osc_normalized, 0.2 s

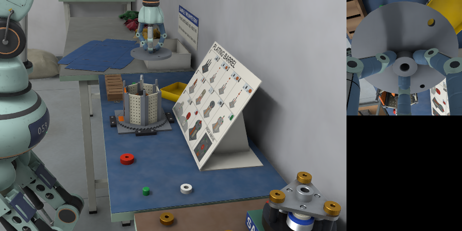R 384 248 204, 0 1 -100, 91 -41 0, 27, tips 0 -20 146, 19 11 146, -20 12 147. Base. Camera 585 -1061 556, -8 90 -43, 99 10 3

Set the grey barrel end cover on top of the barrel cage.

[-0.007, -0.267, 0.077, -0.002, 0.003, -0.093, 0.82, 0.000, 0.000, 0.000, 0.000, 0.000, 0.000, 0.000, 0.000, 0.000, 0.000, 0.000, 0.000]
